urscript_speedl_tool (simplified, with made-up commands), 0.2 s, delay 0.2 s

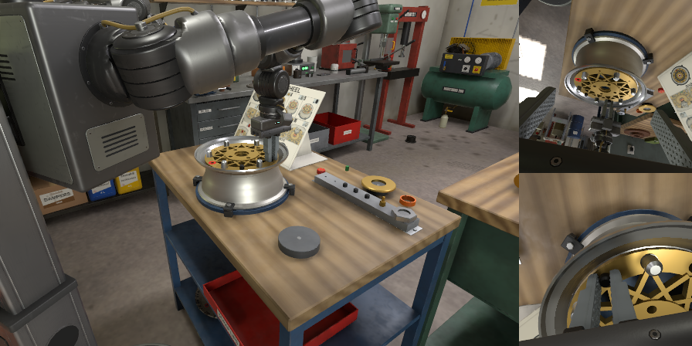R 31 345 835, 0 100 1, -78 1 -62, 12. L -270 170 1071, 44 77 -46, 72 0 69, 110. Base. Camera 477, 0 43 90, 100 1 0

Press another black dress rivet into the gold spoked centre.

right: speedl(in_tool([0.000, 0.000, -0.005, 0.00, 0.00, 0.00]), a=5)
right: rq_move(254)
left: speedl(in_tool([0.000, 0.000, 0.000, 0.00, 0.00, 0.00]), a=5)
left: rq_move(0)
set_base([0.000, 0.000, 0.00])
